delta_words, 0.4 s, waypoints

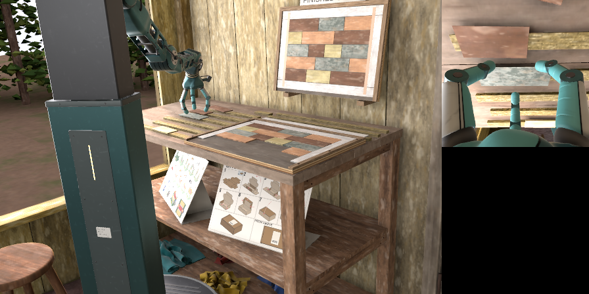R -145 409 1950, 0 100 0, 17 0 -99, 80, tips 0 -49 152, 42 24 152, -42 24 152. Base. Camera 452, -2 29 96, 100 8 0

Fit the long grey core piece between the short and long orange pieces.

R left 1 down 24 near 1 open 1t500500500i500500500m500500500 B500500500
